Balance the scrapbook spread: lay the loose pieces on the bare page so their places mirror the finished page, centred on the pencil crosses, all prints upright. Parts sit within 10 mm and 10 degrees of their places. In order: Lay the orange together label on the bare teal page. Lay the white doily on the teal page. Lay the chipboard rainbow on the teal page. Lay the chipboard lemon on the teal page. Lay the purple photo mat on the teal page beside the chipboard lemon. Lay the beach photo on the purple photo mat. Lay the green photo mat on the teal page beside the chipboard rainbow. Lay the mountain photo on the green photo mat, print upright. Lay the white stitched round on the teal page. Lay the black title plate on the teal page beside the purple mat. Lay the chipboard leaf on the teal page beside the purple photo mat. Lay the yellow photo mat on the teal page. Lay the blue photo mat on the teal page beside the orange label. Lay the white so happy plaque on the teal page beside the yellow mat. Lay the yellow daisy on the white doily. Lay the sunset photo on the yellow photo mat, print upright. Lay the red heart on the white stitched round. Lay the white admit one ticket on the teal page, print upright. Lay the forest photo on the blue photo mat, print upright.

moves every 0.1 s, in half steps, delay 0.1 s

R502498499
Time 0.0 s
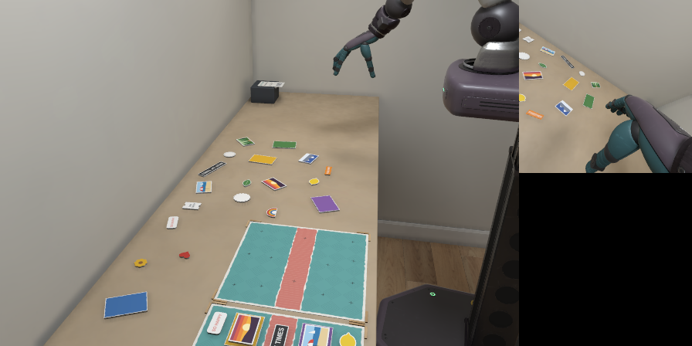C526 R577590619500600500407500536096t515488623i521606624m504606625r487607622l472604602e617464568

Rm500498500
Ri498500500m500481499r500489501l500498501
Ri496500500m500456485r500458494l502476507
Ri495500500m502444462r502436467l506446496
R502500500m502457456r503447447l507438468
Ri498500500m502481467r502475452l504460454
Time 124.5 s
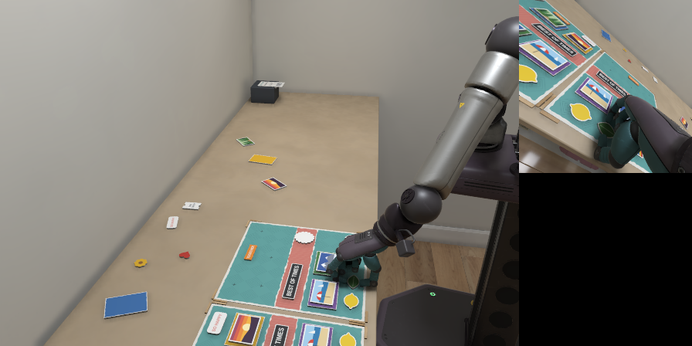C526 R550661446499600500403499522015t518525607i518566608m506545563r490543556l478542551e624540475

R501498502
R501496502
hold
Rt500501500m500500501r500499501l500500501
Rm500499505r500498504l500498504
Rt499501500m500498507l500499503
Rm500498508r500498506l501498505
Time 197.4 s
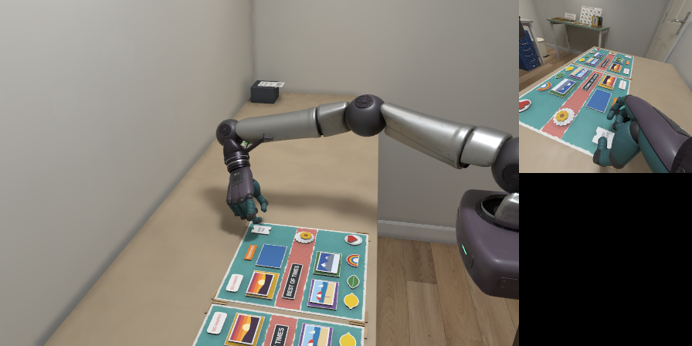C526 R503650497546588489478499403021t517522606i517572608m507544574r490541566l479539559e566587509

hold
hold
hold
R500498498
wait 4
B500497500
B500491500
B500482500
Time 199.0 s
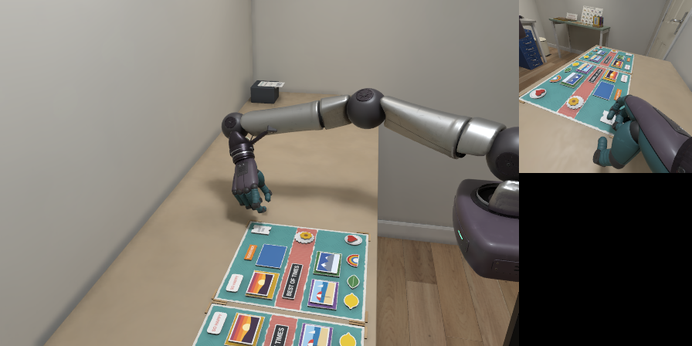C526 R506650512546588489478500402021t517522606i517572608m507544574r490540566l479539560e569587525

B499436500
B500432501
B500429501
R502500499 B500428500
B500427500
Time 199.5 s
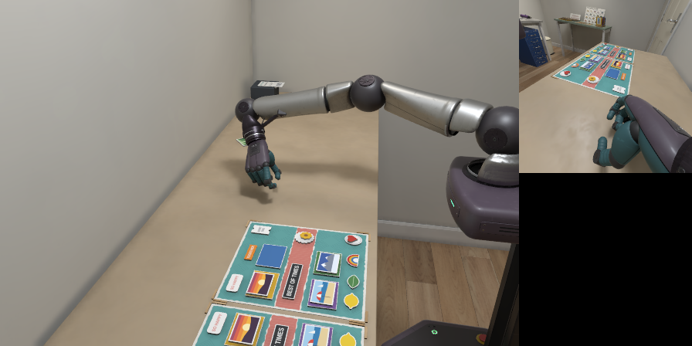C526 R514650545546588489478500402021t517522606i517572608m507544574r490540566l479539560e576587557

B500427500
B500429500
B499433500
B500437500
B500442500
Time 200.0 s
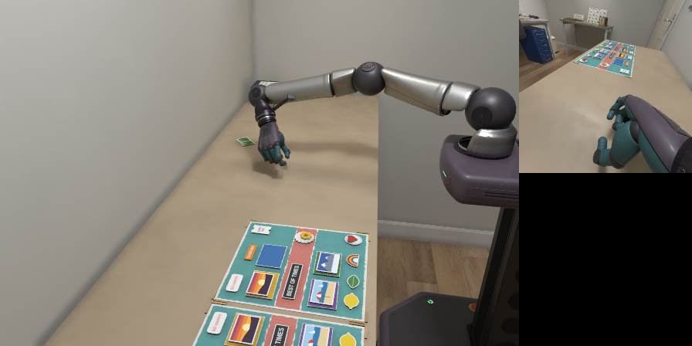C526 R522650581546588489478499402021t517522606i517572608m507544574r490540566l479539560e585587593

R500498498 B500449500
B499457500
B500465500
B500473500
B500482500
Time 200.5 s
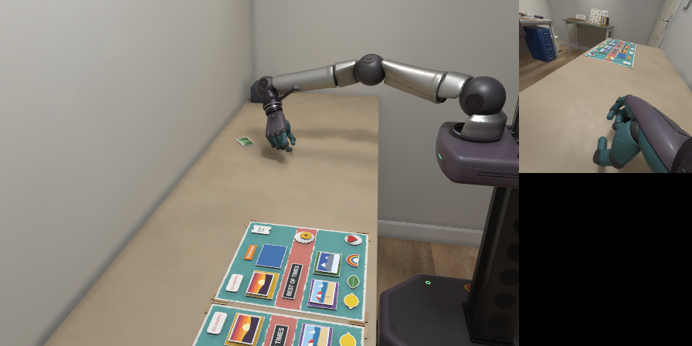C526 R528650606546588489478499402021t517522606i517572608m507544574r490540566l479539560e591587618

B500491500
hold
hold
hold
hold
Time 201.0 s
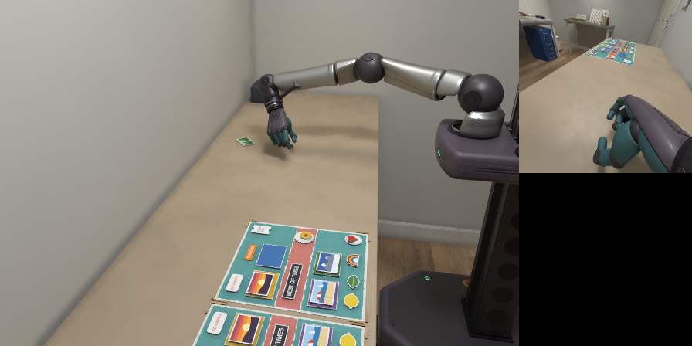C526 R529650610546588489478499402021t517522606i517572608m507544574r490540566l479539560e592587622

R497488505501504502500t499497500i499504500
R489480512502508507500t498492503i498508502
R467478533508524518500
R445484554511538530500i499505502
R422494579518554542500
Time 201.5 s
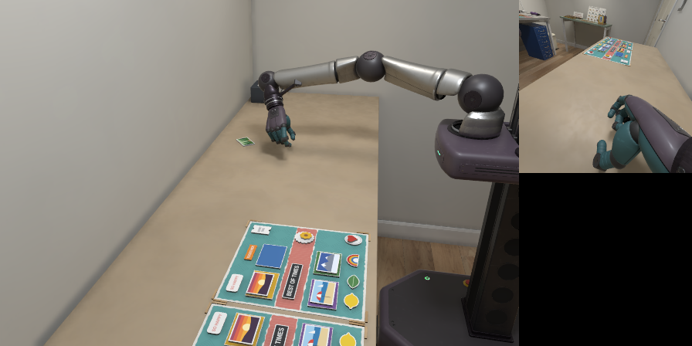C526 R527648612542590489474500404031t515515608i516579609m507544574r490540566l479539560e593586623

R404502593525564550500
R393510603532572552500
R389514604537574551500
R393520599540572545500
R398522592542566539500
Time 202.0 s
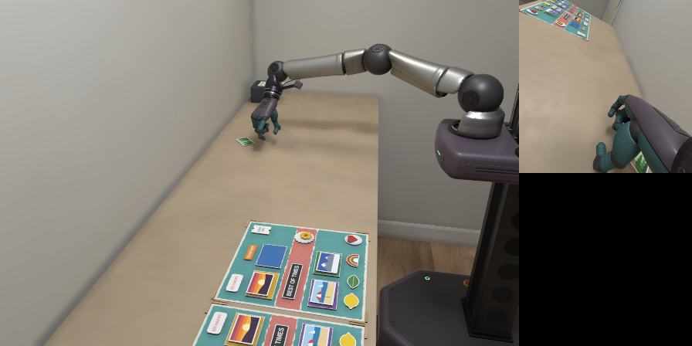C526 R507649630508599494435501424033t515514609i515580610m507544574r490540566l479539560e600582629

R415526573538556530500e493496494
R432526557531544522500
R456524536523530514500
R474522520
R490516508507508504500
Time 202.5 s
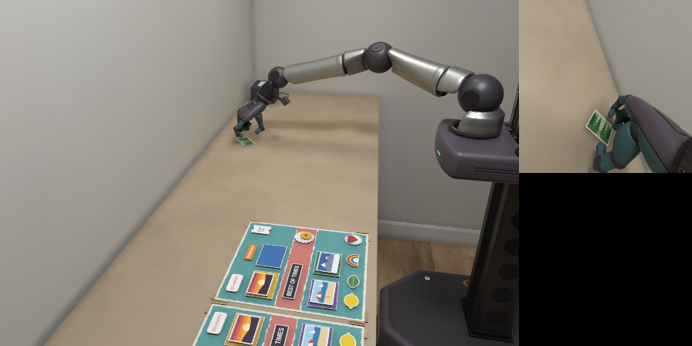C526 R489654646491598518412500453033t515514609i515580610m507544574r490540566l479539560e599580628

R498508501503502503500
hold
hold
hold
hold
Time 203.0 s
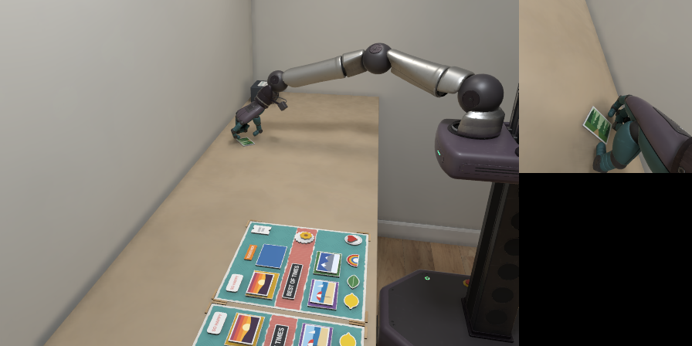C526 R487656647489597522410500456033t515514609i515580610m507544574r490540566l479539560e598581628

hold
hold
R501498496
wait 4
R499502489
R494508482
R494512482
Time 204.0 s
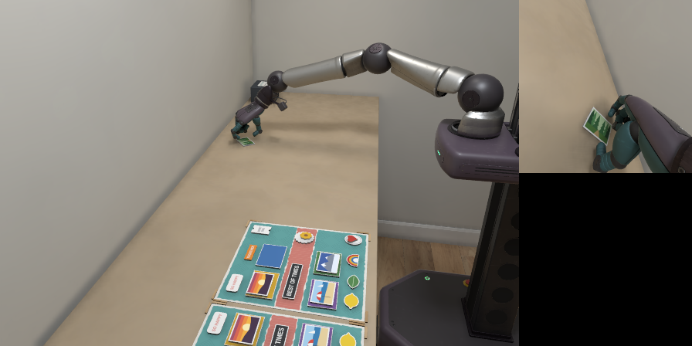C526 R487656646489597522410500456033t515514609i515580610m507544574r490540566l479539560e598581628

R499516489
R501516496
R502516499t501502499i501498499
R502514500t500503500i500497500m500500499r500500499l500500499
R502512500t501504498i501495498m499500500r500499500l500499500
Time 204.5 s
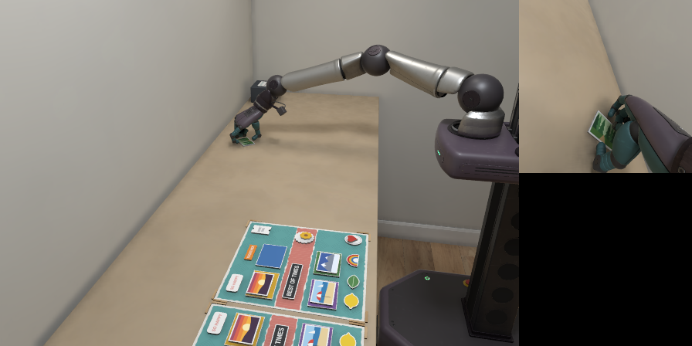C526 R486660645489597522410500456032t515515609i516579610m507544574r490540566l479539560e597582627

Rt501506499i500498500l500499500
R502506499t500502499i500498499m500500499r500500499l500500499
Rt501505498i501495498m500500497r500500497l501501498
Rl501501497
Rm500500497r500500497
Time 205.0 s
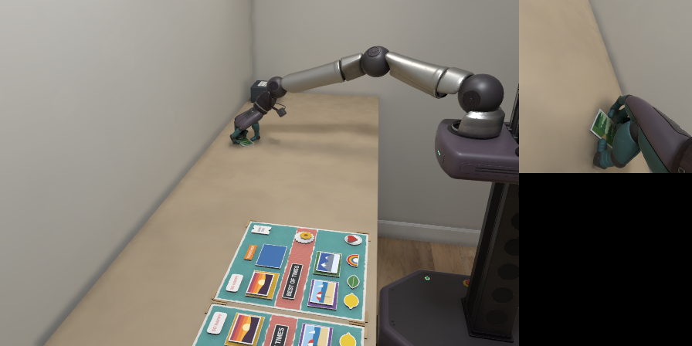C526 R486661645489597522410500456025t516520607i516576607m506544572r490540564l479539558e597583627

Rt500503499m500500497r500500497l500500498
Rm500500497l500500498
Rm500500497r500501498l500501498
R502498499
R502492499
R502484499
R502478499
R502480499
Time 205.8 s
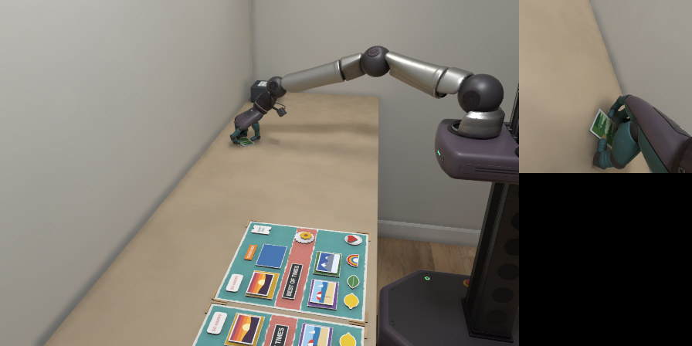C526 R486660645489597522410500456025t516519606i516575607m506544567r490541560l479540554e597583627

Rt500505499i500495499m500500499r500501498l500500499
Rm500501498l500501498
Rt501506499i501494499m500500497r500501498
Rr499501498l500501498
Rt501507499m500500498
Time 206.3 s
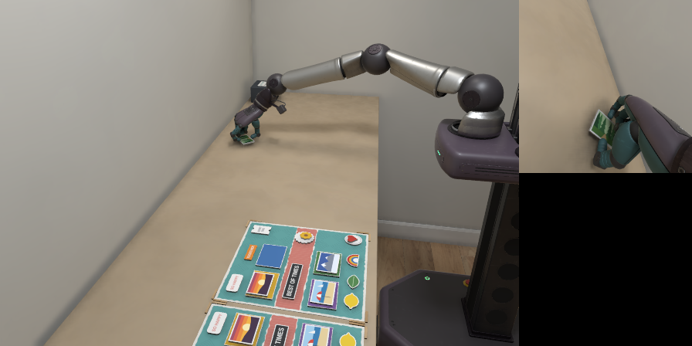C526 R486658645489597522410500456025t516519606i516575607m506544565r490542558l478541553e597581627

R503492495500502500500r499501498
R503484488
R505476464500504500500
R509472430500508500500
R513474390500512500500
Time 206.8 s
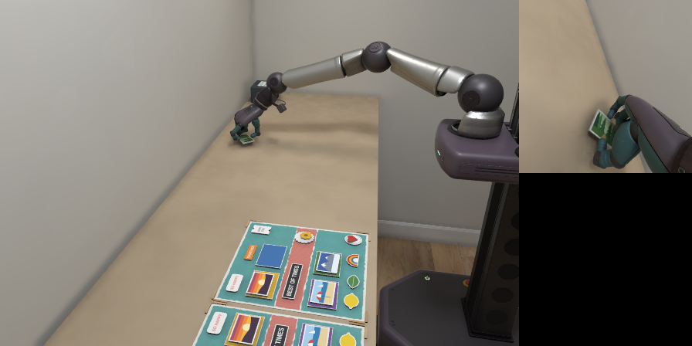C526 R487656643490597522410500457025t516520607i517575608m506544564r489543556l478542551e598579627

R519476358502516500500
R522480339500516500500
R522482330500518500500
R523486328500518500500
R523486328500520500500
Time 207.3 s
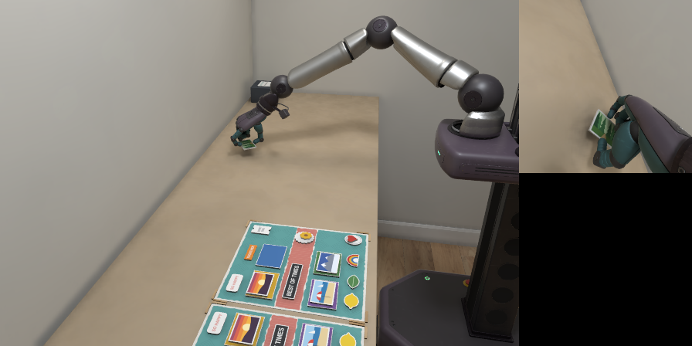C526 R490652616492597523406500466025t516520607i517575608m506544564r489543556l478542551e595556615

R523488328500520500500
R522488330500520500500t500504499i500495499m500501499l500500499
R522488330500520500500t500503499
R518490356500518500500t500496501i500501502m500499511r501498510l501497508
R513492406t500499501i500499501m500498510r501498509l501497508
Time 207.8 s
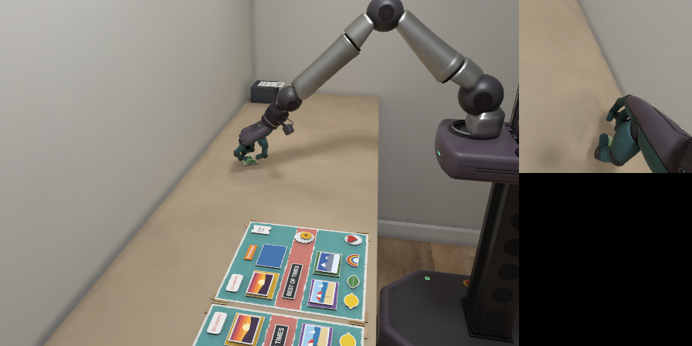C526 R494650581495597524402500479013t517528605i518567606m506545563r489543556l478542551e588538577

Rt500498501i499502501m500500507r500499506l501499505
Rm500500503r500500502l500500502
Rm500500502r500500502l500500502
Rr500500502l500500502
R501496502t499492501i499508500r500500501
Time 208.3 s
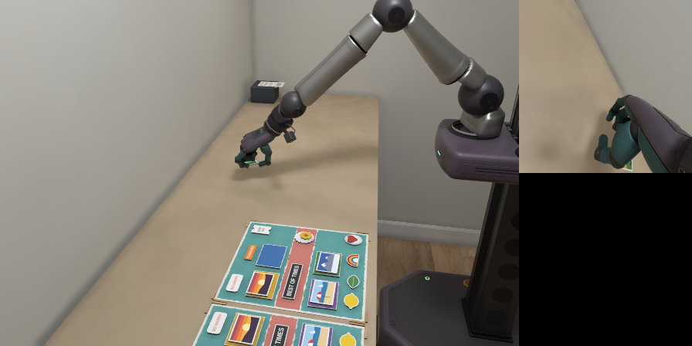C526 R496649569496597524401500484015t517526606i517569607m506543573r490541565l479539559e588536562

R501492513498498500500t498489503i498511503
R498490531494494500500t498489503
R494496564488488499500t499494502
R489506594482484498500e509538684
R483516624475478494500e516574721
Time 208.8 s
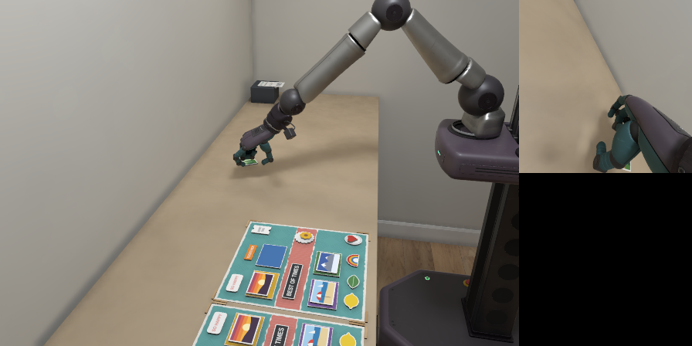C526 R495649573496598522402500482032t515514609i515579610m506543574r490541566l478539560e588537570

R479522641471476493500e527610730
R480524635470476495500e528624699
R482522619476480496500e527622653
R490522582482486498500e518594593
R496520548490490499500
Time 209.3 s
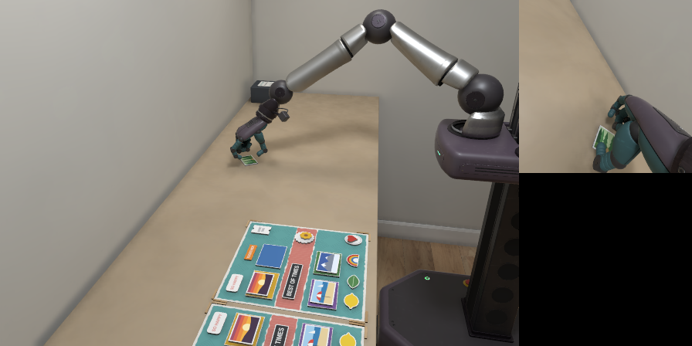C526 R491653597499600505406501467033t515514609i515580610m506543574r490541566l478539560e592555610

R500514523
R502506509498498500500
R501502502
hold
hold
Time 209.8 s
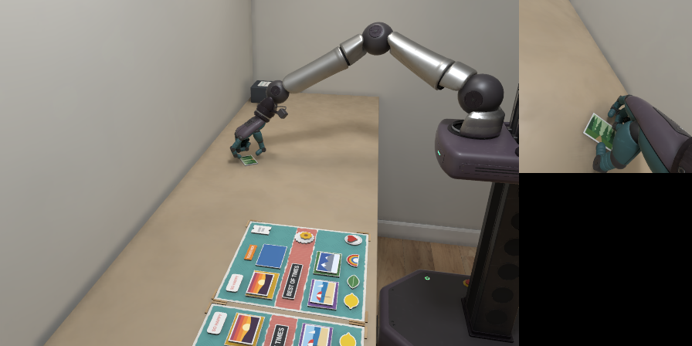C526 R491656604500600500407500463033t515514609i515580610m506543574r490541566l478539560e593563617

hold
hold
R502498500
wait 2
R501508502
R500518500500502500500
R500524500
R500522498t500502499i500499499
R502516500t500502500i500498499m500500499r500500499l500500499
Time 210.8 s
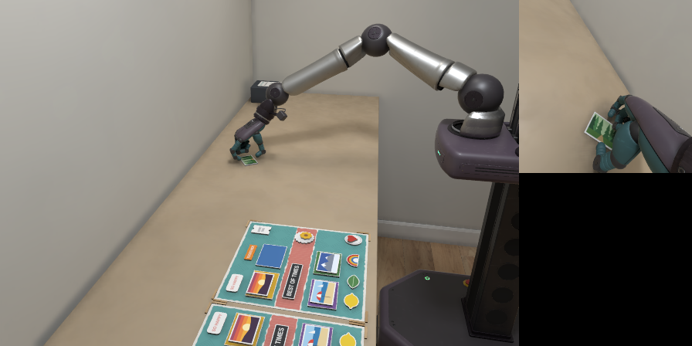C526 R490659604500600500407500463033t515514609i515580610m506543574r490541566l478539560e593565617

R502512500t501504497i501496497m500500501r500499500l501500500
Rt501506499i500499500m500500501
Rt500502499i500498499m500500499r500500499l501500500
Rt501506498i501494498m500500497r500500497l500500497
Rt501503498i501495498
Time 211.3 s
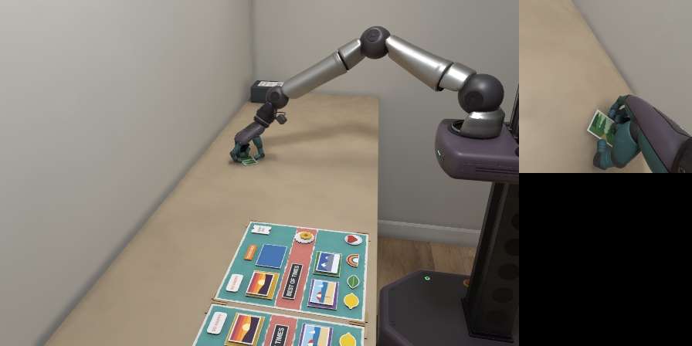C526 R490661604500600500407500464026t516519607i516576608m506543575r490540566l479539560e592566617

Rt501504499m500500497r500500497
Rm500500497r500500497l500500498
R502496499i500497500m500500497l500501498
R502492499t500504499m500500497r500501498
R502484499l500501499
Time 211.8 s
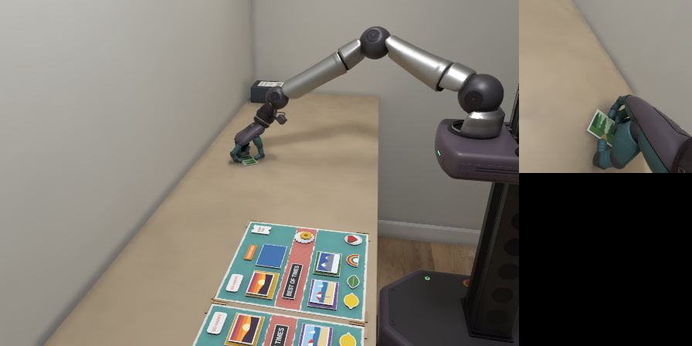C526 R490661604500600500407500464025t516519607i516575607m506543569r490540561l479540555e592566617

R502478500
R502480500t500504499i501495499m500501499r499501499l500500499
hold
Rt500506499i501494498m500501498r500501498l500501498
Ri501493498m500500497r500501498
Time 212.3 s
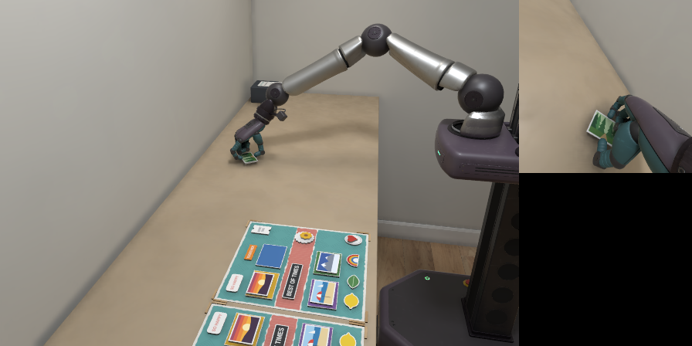C526 R490658604500600500407500464026t516519606i517575608m506544567r490541560l478540554e593564617

hold
Rm500500498r500501498l500500498
R501492496
R503480488500502500500
R507470465500506500500
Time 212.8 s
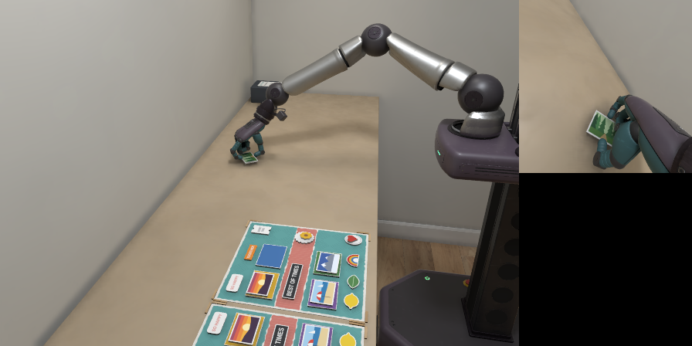C526 R490658603500600500407500464026t516519607i517575608m506545564r490543557l478541551e593564617

R512468429502510500500
R515470390502514500500
R519474358502518500500
R522476340500520500500
R524480331500522500500
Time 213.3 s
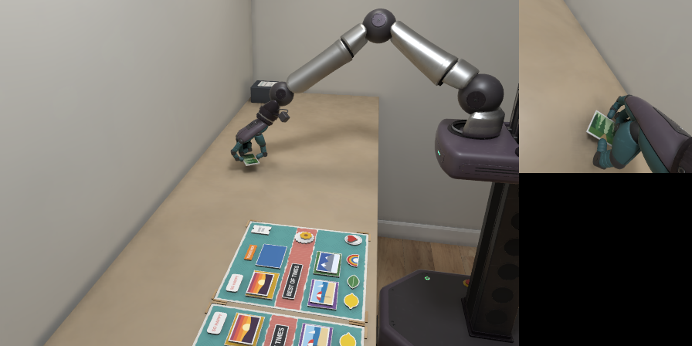C526 R493652585500600501404500472026t516519607i517575608m506545564r490543557l478541551e591552606

R525482329500522502500
R525486327500522502500
R525488329500522502500
R523492328500522500500
R523494326500522500500
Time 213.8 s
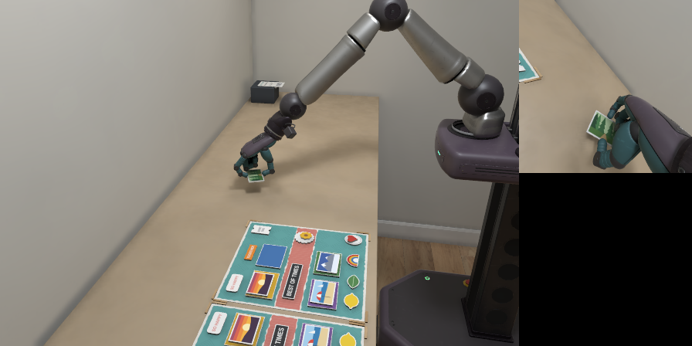C526 R497650550500600500401500487026t516519607i517575608m506545564r490543557l478541551e588537571

R523498326500522500500
R526500325500522500500
R525504327500520500500
R524506324502520500500
R524510324502520500500
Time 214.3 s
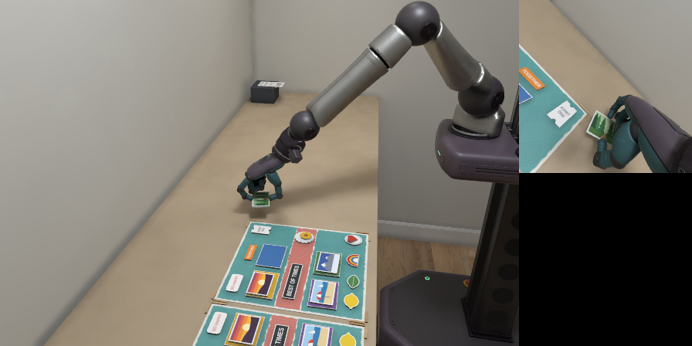C526 R502650515500600500400500502026t516519607i517575608m506545564r490543557l478541551e594539529

R524510324501522502500
R525512329500522502500
R523514343500520502500
R522516365500516500500
R517518399500512500500
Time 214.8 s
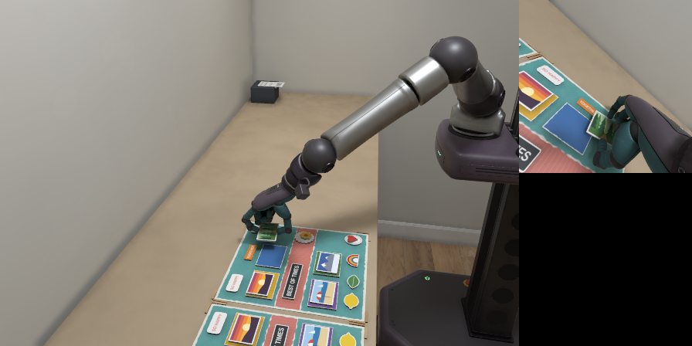C526 R506653481500600500402500517026t516519607i517575608m506545564r490543557l478541551e606553501

R512520435500508500500
R506516467
hold
hold
hold
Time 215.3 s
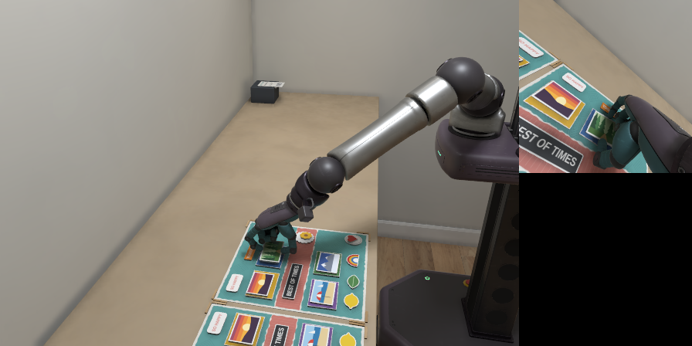C526 R508657469500600500402500522026t516519607i517575608m506545564r490543557l478541551e609563494

hold
hold
hold
R501498504
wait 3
R502504500
R500512500500502500500
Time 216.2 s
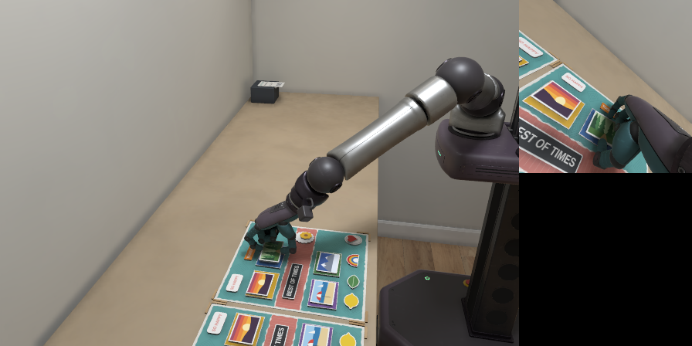C526 R508657470500600500402500522026t516519607i517575608m506545564r490543557l478541551e609563494

R498516500
R500512502t501505499i501495498m500500499r500500499
R500506502t500502500i500498500r500500499
Rt500499500i500501500m500500501r500500501
R502500500t499497500i499503500m500500501r500500501
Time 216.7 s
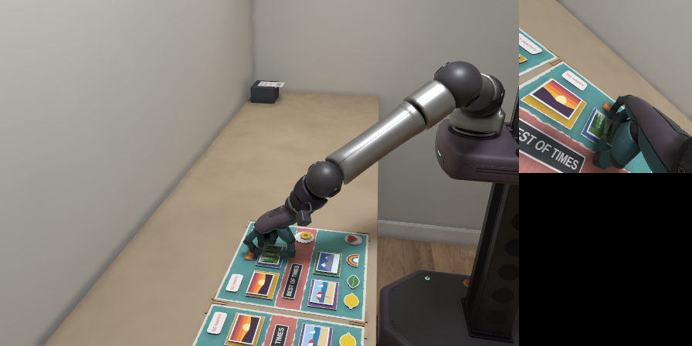C526 R507659470500600500403500523026t517519607i517575608m506545563r490543556l478541551e608565494

hold
Rt500498500m500500502r500499502l500499501
Ri500501500m500499505r500498503l500499503
R504494501m500500506r500497504l501497504
Rm500500506r500499506l501499505
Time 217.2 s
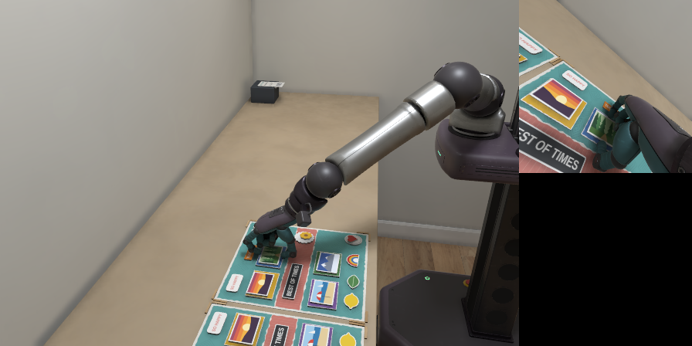C526 R507659470500600500403500523030t516516607i516578608m506544567r490541559l478540553e608565494

Rm500500505
R501496502m500499504l501500503
Rr500500502
Rr500500502l500500502
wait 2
R502492500l500500501
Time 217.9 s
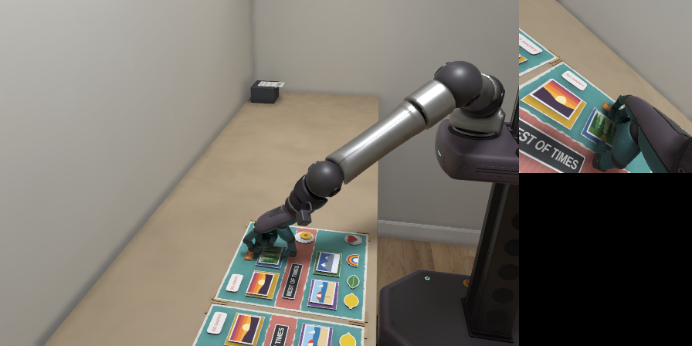C526 R507659470500600500403500523029t516516607i516578608m506543574r490540566l478539559e608565494

R504488501t499498501i499502501
R505484503
R512482509t499496504i499504505
R528468521t500497504
R545452534t500497505i500504507
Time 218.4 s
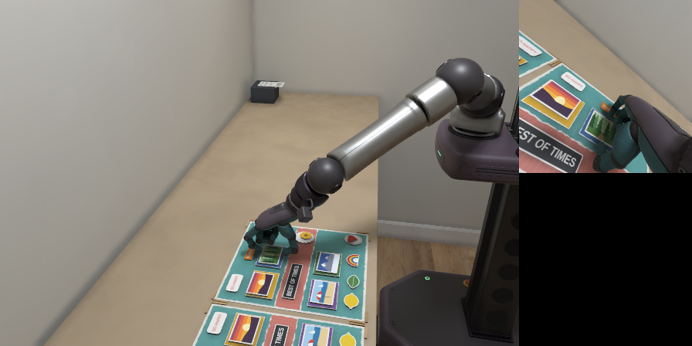C526 R508657470500600500403500523034t515513609i515581611m506543574r490541566l478539560e609563494

R564432547500500502500t501493511i500512513
R579420555t498486513i500510512
R586412561t498488510
R587410563t502492504i500503502
R583414562t501498500
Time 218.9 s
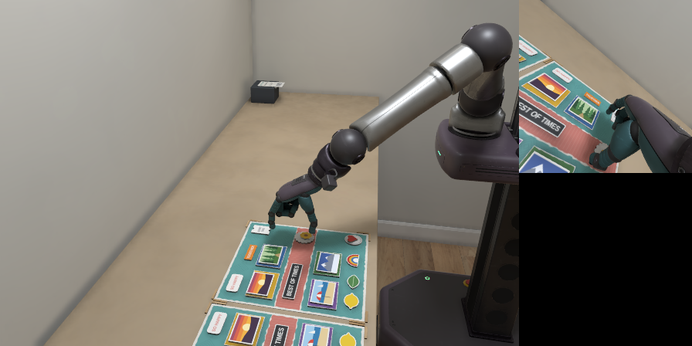C526 R521642480499600500403499522054t514499624i515593625m506543574r490541566l478539560e621546497

R578420559t501499500
R566434548
R552450538500500498500
R535466525
R521480516
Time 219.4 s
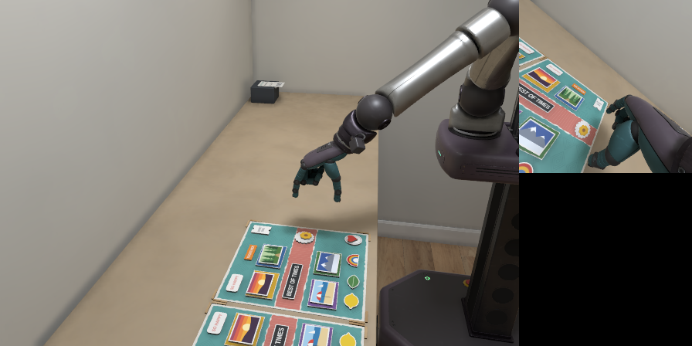C526 R535629490499600500403499522057t515497624i515596626m506543574r490541566l478539560e635530505

hold
hold
hold
hold
hold
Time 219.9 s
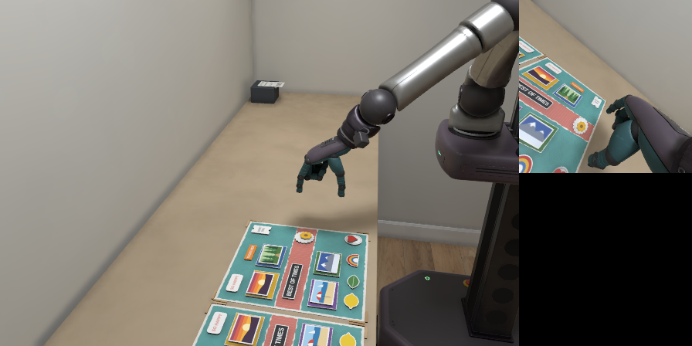C526 R537627491500600500403500522057t515497624i515596626m506543574r490541566l478539560e637527507

hold
hold
hold
hold
hold
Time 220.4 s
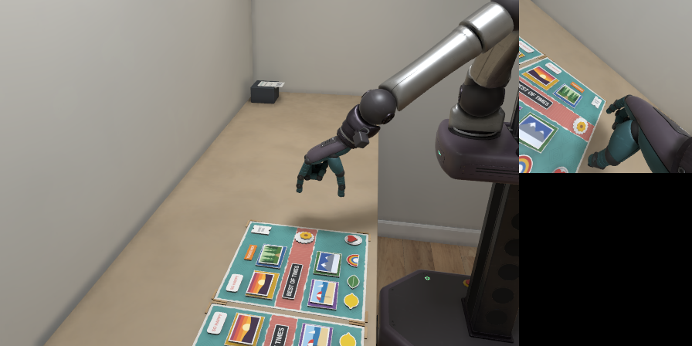C526 R537627491500600500403500522057t515497624i515596626m506543574r490541566l478539560e637527507

done
